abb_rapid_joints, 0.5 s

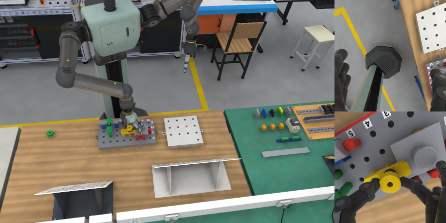R joints 91 25 -108 95 -73 -1 111, 520 -112 101, 0 0 -100, 66 75 0, 27, tips 0 -23 144, 23 78 145, 0 21 146, -23 78 145. L joints 153 58 -135 127 -83 30 -76, 405 331 353, 0 0 -100, 72 -69 0, 126, tips 0 76 145, 23 -74 147, 0 -74 147, -23 -74 147. Torso joints 788. Base. Camera 1429 -395 1379, -55 33 -77, 47 88 4
T_ROB_R: MoveAbsJ [90.8,24.9,-107.8,95.2,-72.5,-0.9,111.2], vmax, fine, tool0;
T_ROB_R: g_MoveTo 26.6;
T_ROB_R: Set_thumb [0.0,-23.4,144.2];
T_ROB_R: Set_index [23.0,77.6,145.4];
T_ROB_R: Set_middle [0.0,21.0,145.6];
T_ROB_R: Set_ring [-23.0,78.2,144.6];
T_ROB_L: MoveAbsJ [152.7,58.5,-135.0,126.9,-82.7,29.7,-75.6], vmax, fine, tool0;
T_ROB_L: g_MoveTo 126.1;
T_ROB_L: Set_thumb [0.0,75.7,144.9];
T_ROB_L: Set_index [23.0,-74.1,146.5];
T_ROB_L: Set_middle [0.0,-74.1,146.5];
T_ROB_L: Set_ring [-23.0,-74.1,146.5];
Set_torso [787.7];
Set_base [0.0,0.0,0.0];

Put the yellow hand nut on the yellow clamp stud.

T_ROB_R: MoveAbsJ [89.5,25.1,-105.6,94.8,-74.4,-1.8,155.7], vmax, fine, tool0;
T_ROB_R: g_MoveTo 27.8;
T_ROB_R: Set_thumb [0.0,-24.4,144.3];
T_ROB_R: Set_index [23.0,77.5,145.5];
T_ROB_R: Set_middle [0.0,20.9,146.2];
T_ROB_R: Set_ring [-23.0,78.3,144.5];
T_ROB_L: MoveAbsJ [152.8,58.4,-135.0,126.9,-82.7,29.8,-75.7], vmax, fine, tool0;
Set_base [0.0,0.1,0.0];
